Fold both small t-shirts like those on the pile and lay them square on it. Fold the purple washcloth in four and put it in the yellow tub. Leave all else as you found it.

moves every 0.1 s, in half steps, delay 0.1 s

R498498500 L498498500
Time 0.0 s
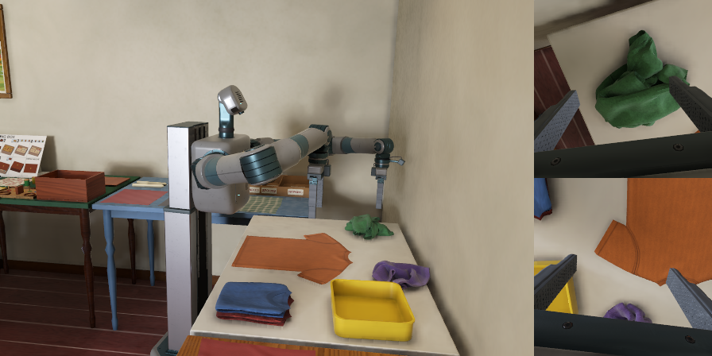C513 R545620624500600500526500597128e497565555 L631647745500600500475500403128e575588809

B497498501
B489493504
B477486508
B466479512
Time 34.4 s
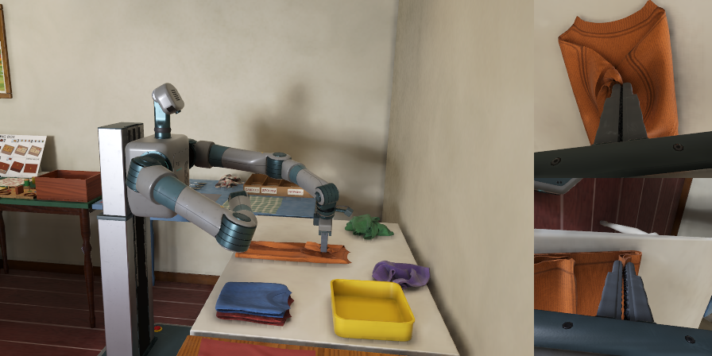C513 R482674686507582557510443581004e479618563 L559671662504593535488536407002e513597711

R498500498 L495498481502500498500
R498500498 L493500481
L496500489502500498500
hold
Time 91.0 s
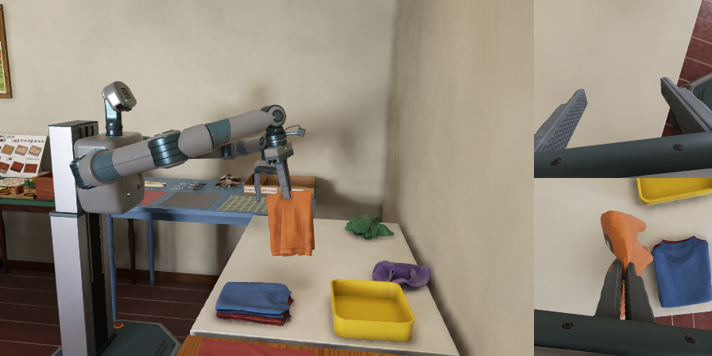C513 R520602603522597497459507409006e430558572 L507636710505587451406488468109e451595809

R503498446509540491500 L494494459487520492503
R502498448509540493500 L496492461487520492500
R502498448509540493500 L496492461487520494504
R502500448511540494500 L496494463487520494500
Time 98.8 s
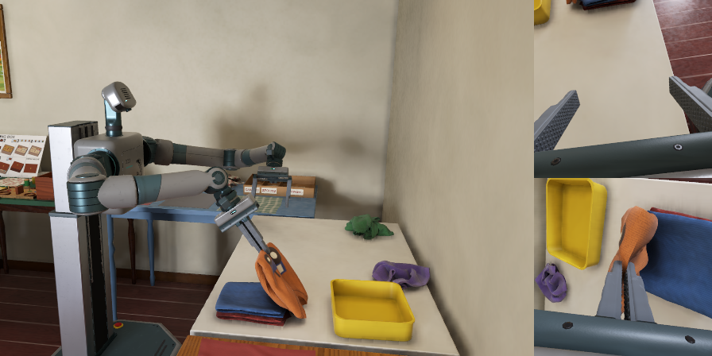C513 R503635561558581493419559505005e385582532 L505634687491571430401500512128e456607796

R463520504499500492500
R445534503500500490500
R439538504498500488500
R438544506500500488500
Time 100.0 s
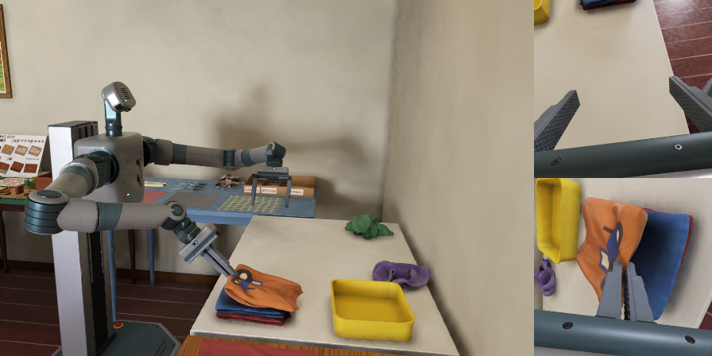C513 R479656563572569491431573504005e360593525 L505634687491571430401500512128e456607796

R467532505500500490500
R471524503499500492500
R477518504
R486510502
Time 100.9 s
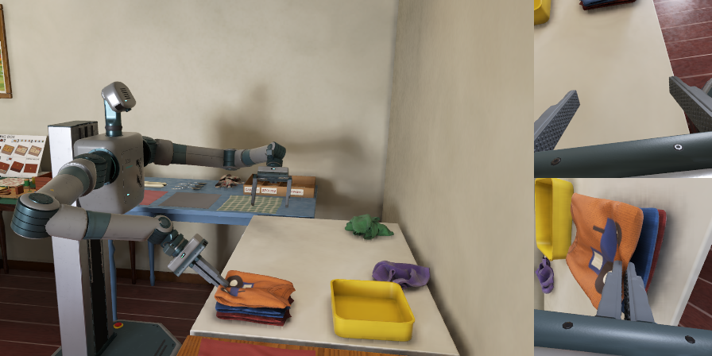C513 R473663564576564491436576503005e354595524 L505634687491571430401500512128e456607796

hold
R500498502
hold
hold
hold
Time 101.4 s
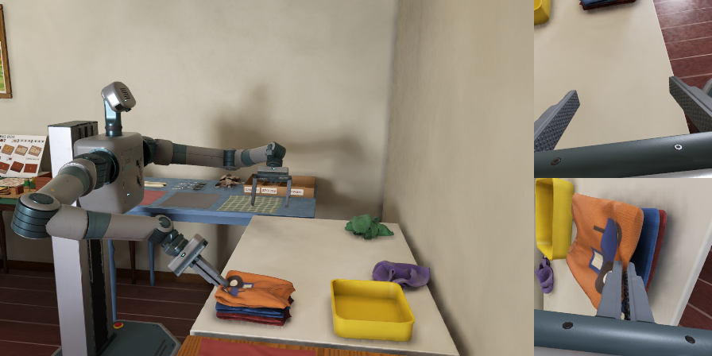C513 R473663564576564491436576503005e354595524 L505634687491571430401500512128e456607796

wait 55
R491500503
R485502504
R481506505
R481506505
R487504504
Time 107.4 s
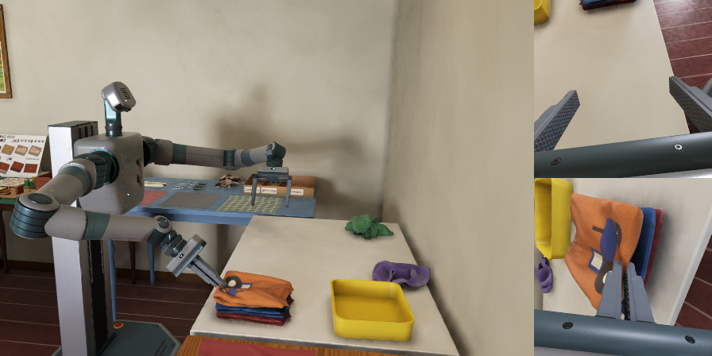C513 R471664564576564491436577503005e353595524 L505634687491571430401500512128e456607796

R492502501
R496500501
hold
hold
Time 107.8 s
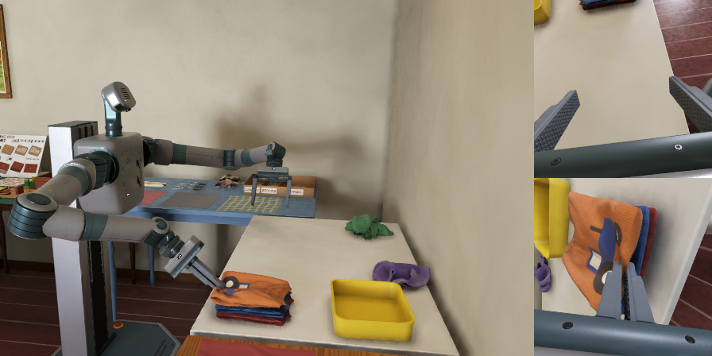C513 R470665564576564491436577503005e352595524 L505634687491571430401500512128e456607796

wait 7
R500492502500500500515
R504488501500500500531
R506484501e510492500
R508482499500500500511
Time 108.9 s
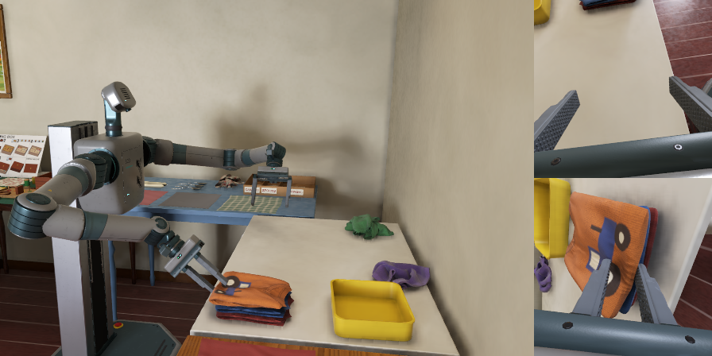C513 R470664564576564491436576503036e352595524 L505634687491571430401500512128e456607796

R504484501
R500488502500500500504
R485488504500500502500
R473482506499500504505
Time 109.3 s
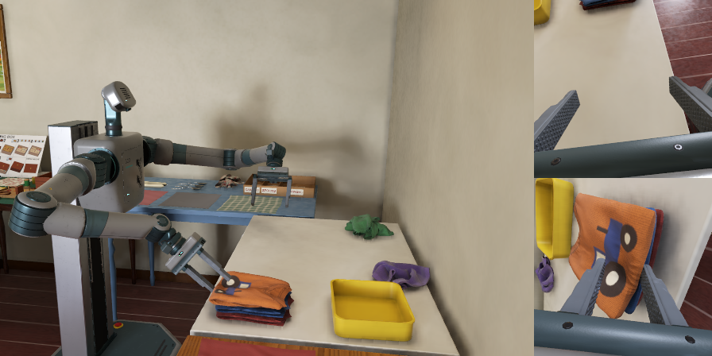C513 R471662564576565491435576503050e352594524 L505634687491571430401500512128e456607796

R459472506501500506500
R454464507501498508505
R463460506498494512500
R477462506494488513506
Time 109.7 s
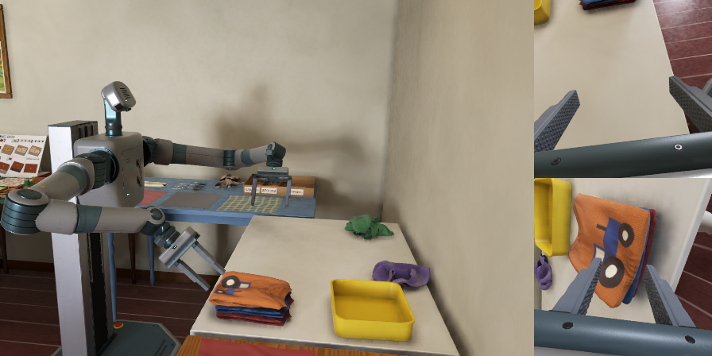C513 R464657565573567491433574503060e347592524 L505634687491571430401500512128e456607796

R491460507491482517500
R497458506489478518508
R505454505489474520500
R511454506487472520508
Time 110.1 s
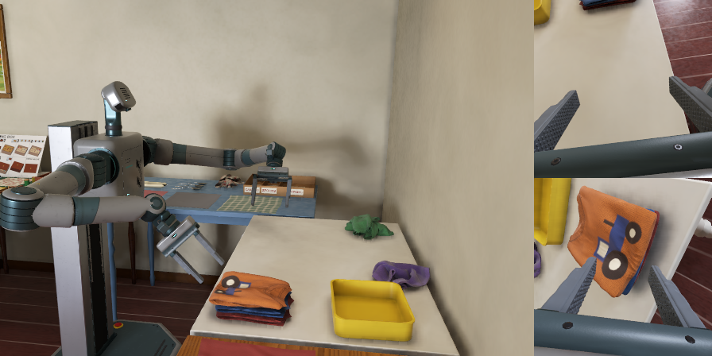C513 R463651565567574495426566492074e345591524 L505634687491571430401500512128e456607796

R517452505487472520500
R521454505484470522509
R528452504484470524500
R530454505484468524509
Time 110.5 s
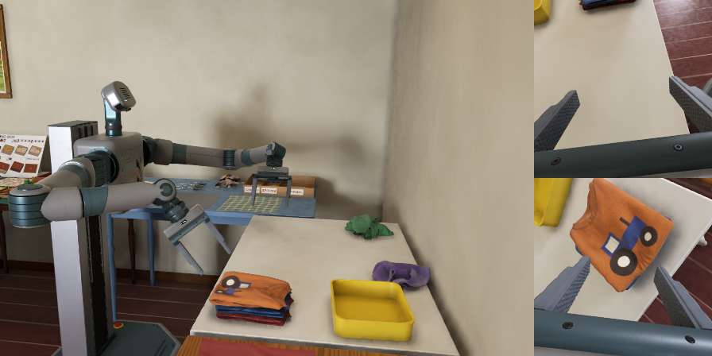C513 R466643566557582499421555473091e352589524 L505634687491571430401500512128e456607796

R532454503486468524500e581472513
R532456501486468524508
R534456501484470524500
R534458501484470524507
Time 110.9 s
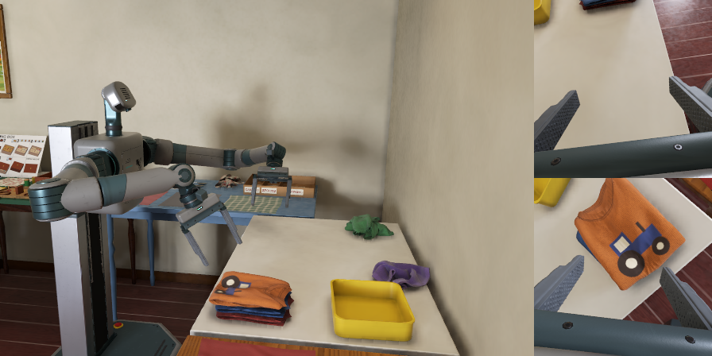C513 R471636566544590502421540454108e364585525 L505634687491571430401500512128e456607796

R534460501484470522500
R532460501487472520508
R528464500487474520500
R526464500487476518505
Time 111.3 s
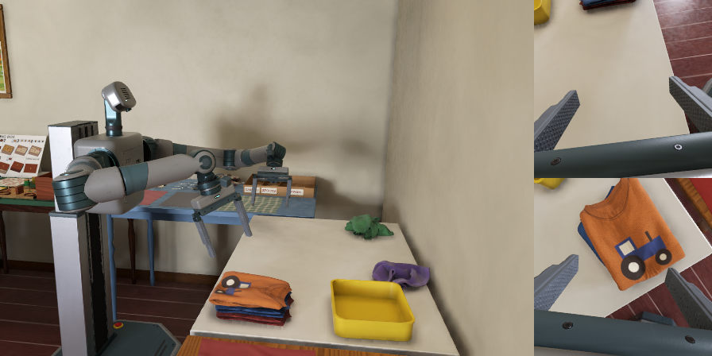C513 R478629566532595501426525437123e378580529 L505634687491571430401500512128e456607796

R522468500489478517500
R518470499490480515500
R510478500
hold
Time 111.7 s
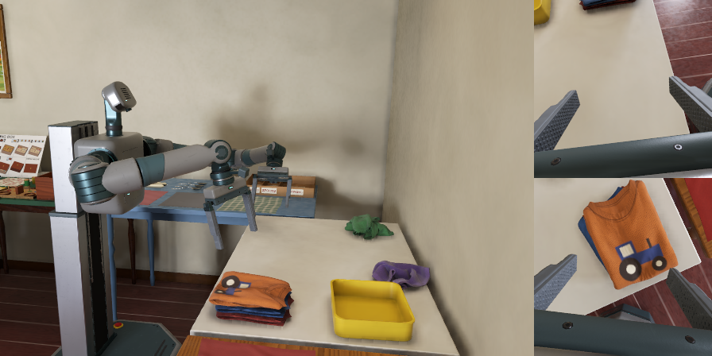C513 R482624565522598498433514427128e389575534 L505634687491571430401500512128e456607796

hold
R498498502500500500500
hold
hold
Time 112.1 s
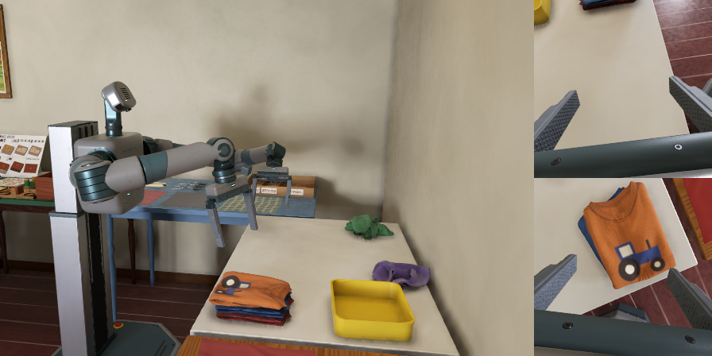C513 R482623565521598498434512426128e391574535 L505634687491571430401500512128e456607797

hold
hold
R498498502
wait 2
B502500500
B506501500
B513502500
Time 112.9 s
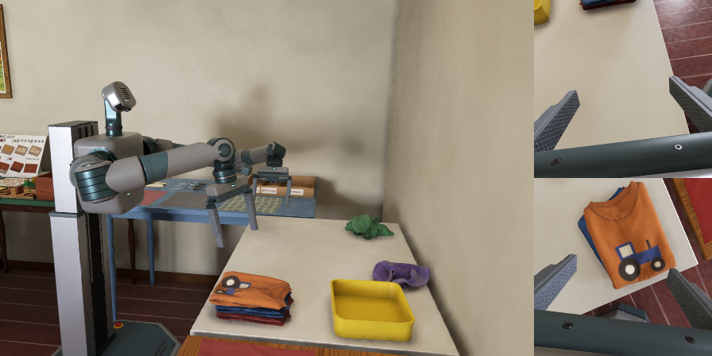C513 R482624565521598498434512426128e391574535 L505634687491571430401500512128e456607796

R502500502 B520503500
B528504500
B534505501
B540506501
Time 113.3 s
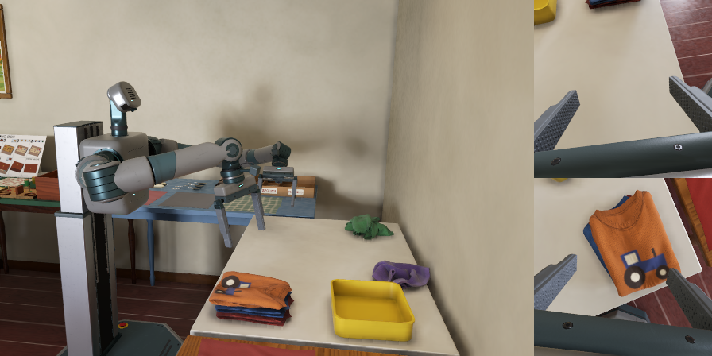C513 R490624565521598498434512426128e399574535 L512634687491571430401500512128e464607796

B545507500
B549508500
B553509500
B556509501
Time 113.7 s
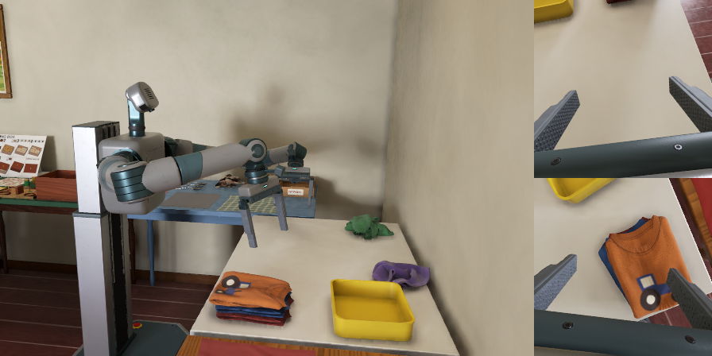C513 R508624566521598498434512426128e417574535 L531634688491571430401500512128e482607797

B558509500
B559509501
B560509501
B560509501
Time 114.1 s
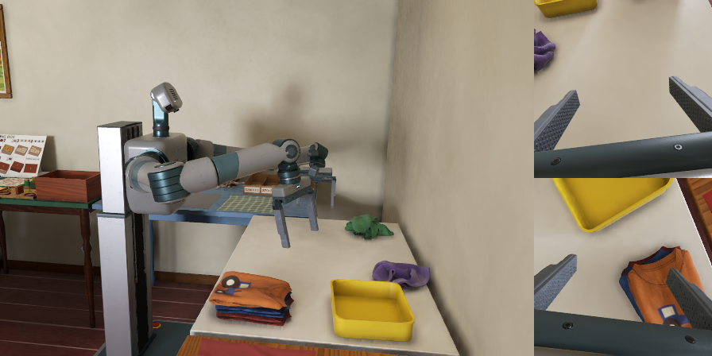C513 R532624567521598498434512426128e441574536 L554634689491571430401500512128e505607798

R498498502 B558509500
B555509500
B552508500
B549508501
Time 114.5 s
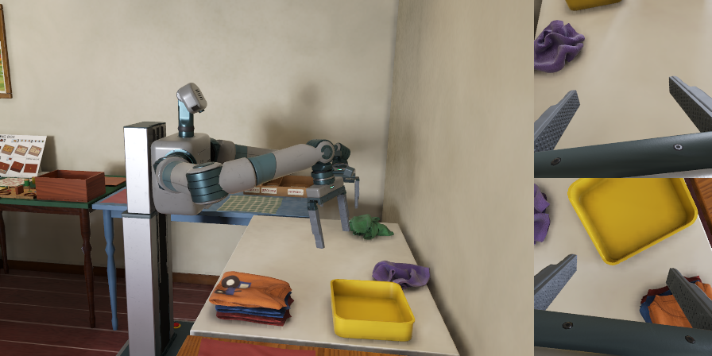C513 R556624568521598498434512426128e465574537 L579634690491571430401500512128e529607799

B544507501
B538506500
B532505500
B526504500
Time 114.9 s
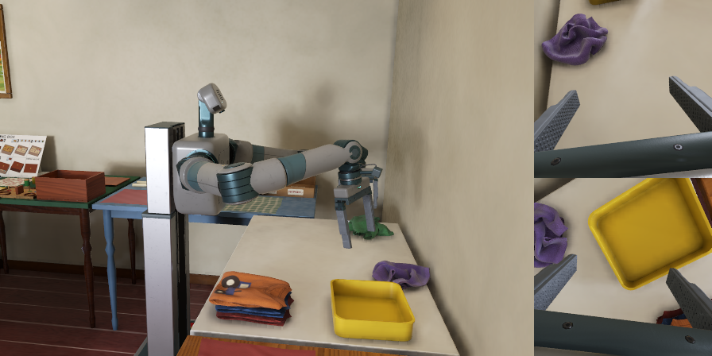C513 R575624569520598498434512425128e484574538 L598634691491571430401500512128e548607800

B520503500
B513502500
hold
hold
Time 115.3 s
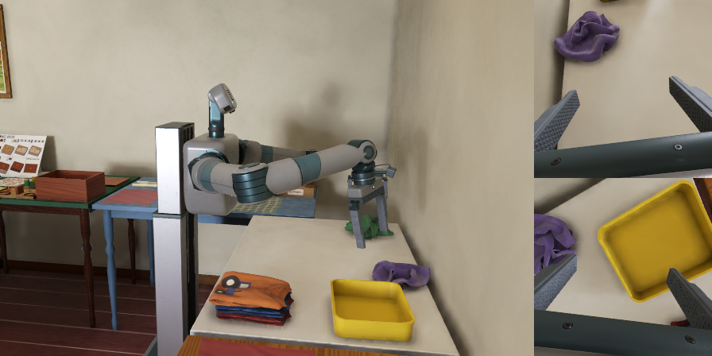C513 R584624569521598498434512425128e492574538 L606634691492571430401500512128e556607800

hold
hold
hold
hold
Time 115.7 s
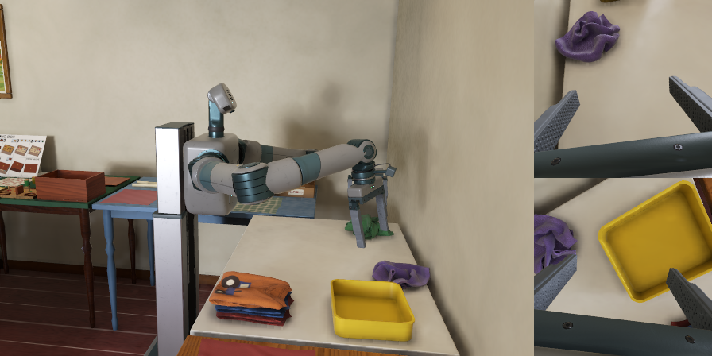C513 R584623569521598498435513425128e493574538 L606633691492571430401500512128e557607800

R500498502
hold
hold
R492498515498490500500 L499496506502500498500
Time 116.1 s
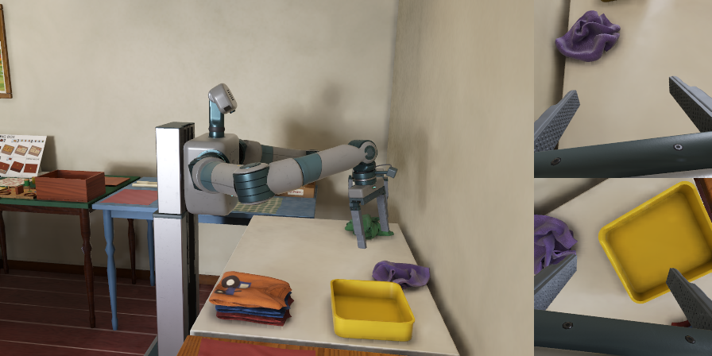C513 R584624569521598498435512425128e493574538 L606634691492571430401500512128e557607800

R485500528498480502500 L500494512506500499500
R479502541498470502500 L501492518509500497500
R476502547498468502496 L501490520509500497500
R476502549498466502500 L502490523511498496500
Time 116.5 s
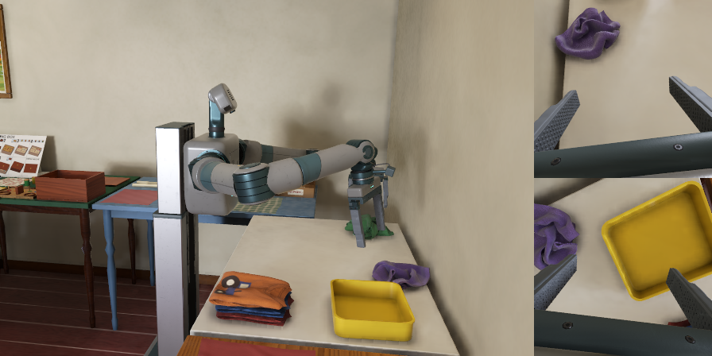C513 R583624573520598499442511420128e493575538 L606633692492573432401500512128e557605800

R476502551495464503500 L502490525511498496500
R475502553495462503500 L504490527513498496500
R475502555495462503497 L504490527513500496500
R473502556497460504500 L505492529515500496500
